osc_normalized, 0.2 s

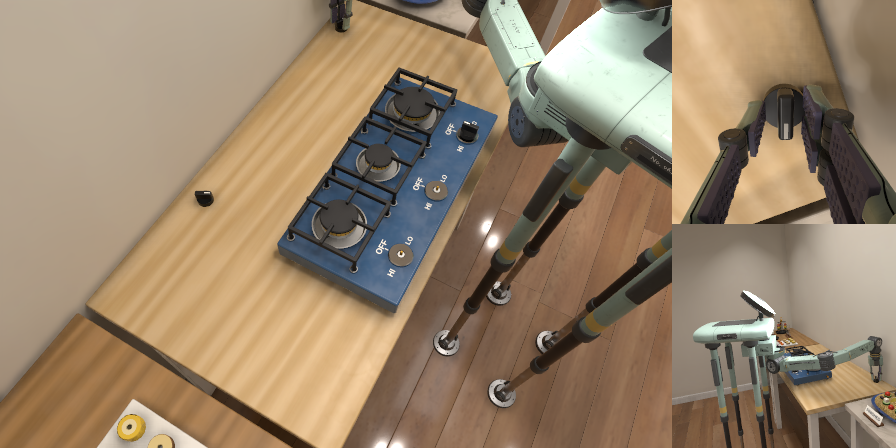R 877 -5 33, 5 2 -100, 99 -10 5, 30. Base. Camera -37 809 983, 38 -33 -87, -66 -75 0

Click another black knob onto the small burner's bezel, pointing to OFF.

[0.002, -0.002, -0.001, 0.005, -0.004, -0.007, 0.50, 0.000, 0.000, 0.000]
